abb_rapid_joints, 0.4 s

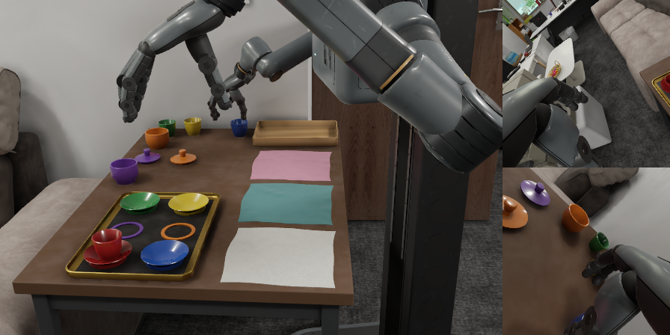R joints -58 63 13 135 13 -52 58, 314 -478 88, -9 -16 -98, 92 -39 -2, 72, tips 17 3 124, 28 91 125, 6 91 125, -13 40 67. L joints -11 66 47 132 78 -97 21, 415 442 389, 0 0 -100, -100 0 0, 96, tips 17 13 122, 29 -106 123, 6 -107 125, -18 -107 121. Torso joints 660. Base. Camera 377 1150 584, -7 -92 -38, -99 9 -4
T_ROB_R: MoveAbsJ [-58.4,62.7,12.7,135.2,12.6,-52.2,58.3], vmax, fine, tool0;
T_ROB_R: g_MoveTo 71.7;
T_ROB_R: Set_thumb [16.9,2.7,123.6];
T_ROB_R: Set_index [27.6,90.9,124.7];
T_ROB_R: Set_middle [5.6,91.0,124.7];
T_ROB_R: Set_ring [-13.1,40.4,66.6];
T_ROB_L: MoveAbsJ [-11.4,66.4,46.5,131.7,77.9,-96.6,21.1], vmax, fine, tool0;
T_ROB_L: g_MoveTo 96.0;
T_ROB_L: Set_thumb [16.9,12.7,121.9];
T_ROB_L: Set_index [29.1,-106.0,123.5];
T_ROB_L: Set_middle [5.6,-106.9,124.6];
T_ROB_L: Set_ring [-18.0,-107.0,121.0];
Set_torso [659.5];
Set_base [0.0,0.0,0.0];

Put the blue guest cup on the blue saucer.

T_ROB_R: MoveAbsJ [-58.4,50.5,18.5,130.6,18.4,-48.8,40.7], vmax, fine, tool0;
T_ROB_R: g_MoveTo 72.3;
T_ROB_R: Set_thumb [16.8,2.8,123.6];
T_ROB_R: Set_index [27.7,91.0,124.7];
T_ROB_R: Set_middle [5.6,91.2,124.7];
T_ROB_R: Set_ring [-13.3,40.4,66.7];
T_ROB_L: MoveAbsJ [-11.4,66.5,46.4,131.7,77.9,-96.5,21.2], vmax, fine, tool0;
